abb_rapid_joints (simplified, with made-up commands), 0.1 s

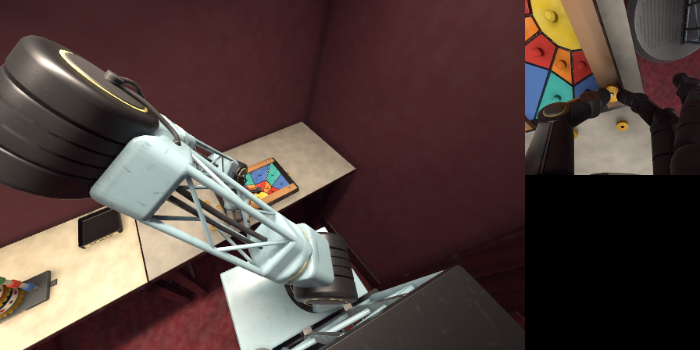R joints -64 38 -55 144 71 33 143, 429 102 922, 0 1 -100, -97 25 0, 8, tips 0 -15 172, 30 95 176, 0 16 176, -30 95 176. Torso joints 560. Base. Head -24 52. Camera 7 173 1705, 57 -25 -79, -40 -92 0
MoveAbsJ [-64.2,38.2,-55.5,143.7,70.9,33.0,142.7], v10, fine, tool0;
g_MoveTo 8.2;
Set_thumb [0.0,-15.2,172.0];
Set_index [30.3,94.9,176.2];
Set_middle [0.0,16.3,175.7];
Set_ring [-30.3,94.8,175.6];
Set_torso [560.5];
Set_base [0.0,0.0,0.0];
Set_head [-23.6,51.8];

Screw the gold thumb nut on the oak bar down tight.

MoveAbsJ [-63.7,38.7,-54.7,143.4,71.9,32.9,142.1], v40, fine, tool0;
g_MoveTo 0.0;
Set_thumb [0.0,-2.3,166.1];
Set_index [30.3,94.8,176.2];
Set_middle [0.0,-12.2,161.5];
Set_ring [-30.3,94.9,175.5];
